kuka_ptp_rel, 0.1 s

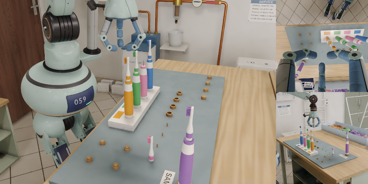R joints 13 4 102 2 69 -92, 401 -92 280, -4 1 -100, 21 98 0, 30, tips 0 -23 132, 20 11 132, -20 11 132. Torso joints 280. Base. Camera 895 -604 486, -58 69 -43, 76 64 0

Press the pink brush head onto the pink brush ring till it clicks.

PTP_REL {A1 0.99, A2 2.69, A3 -1.13, A4 0.28, A5 -1.90, A6 -1.38}
GRIP(29.8)
